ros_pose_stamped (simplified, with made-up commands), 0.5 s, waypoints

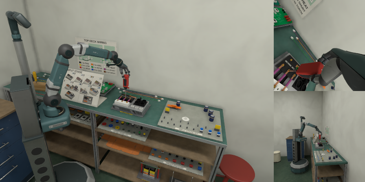R 662 70 284, 16 -31 -94, 84 55 -4, 37, tips 19 18 124, 23 68 126, 5 71 125. Base. Camera 14 -1179 867, 46 76 -45, 86 -50 4
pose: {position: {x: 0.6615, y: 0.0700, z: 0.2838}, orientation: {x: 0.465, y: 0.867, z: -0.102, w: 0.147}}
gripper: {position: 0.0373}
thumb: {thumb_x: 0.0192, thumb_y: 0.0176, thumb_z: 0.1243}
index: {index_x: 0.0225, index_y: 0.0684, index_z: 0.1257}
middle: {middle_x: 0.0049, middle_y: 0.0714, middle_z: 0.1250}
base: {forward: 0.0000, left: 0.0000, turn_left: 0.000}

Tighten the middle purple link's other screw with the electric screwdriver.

pose: {position: {x: 0.6617, y: 0.0691, z: 0.2775}, orientation: {x: 0.464, y: 0.868, z: -0.104, w: 0.143}}
gripper: {position: 0.0223}
thumb: {thumb_x: 0.0210, thumb_y: 0.0575, thumb_z: 0.1094}
index: {index_x: 0.0207, index_y: 0.0466, index_z: 0.1184}
middle: {middle_x: 0.0052, middle_y: 0.0538, middle_z: 0.1180}
base: {forward: -0.0001, left: 0.0000, turn_left: 0.000}
